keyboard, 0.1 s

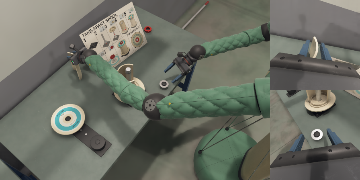R 202 1174 848, -72 60 -36, -44 0 90, 78. L -387 1111 958, -66 53 53, 62 0 78, 37. Camera 1258, 0 84 54, 100 1 0

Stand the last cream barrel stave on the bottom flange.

L> x37
